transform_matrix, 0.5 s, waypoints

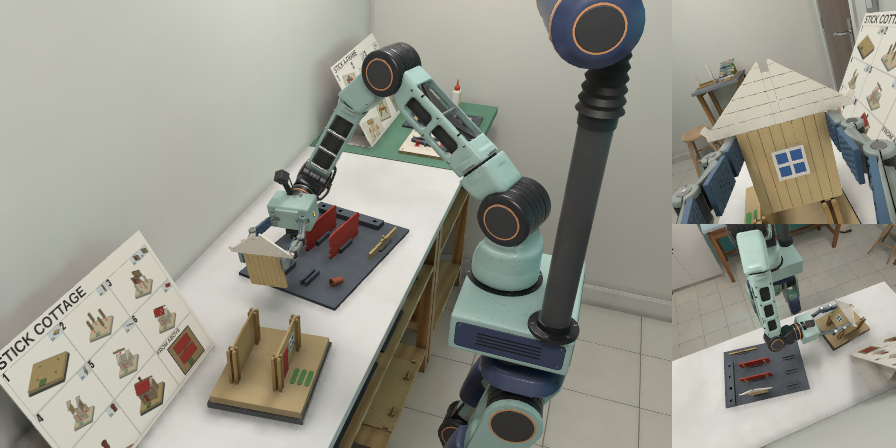R 485 149 233, -4 99 -14, 100 3 -6, 79. Base. Camera -66 1172 1023, 31 -79 -53, -93 -36 0
matrix: 0.053 0.998 -0.037 0.485 0.141 0.029 0.990 0.149 0.989 -0.058 -0.140 0.233; gripper: 0.079
base: 0.000 0.000 0.000

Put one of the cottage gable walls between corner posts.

matrix: 0.003 0.996 -0.089 0.458 -0.035 0.089 0.995 0.167 0.999 0.000 0.036 0.202; gripper: 0.070
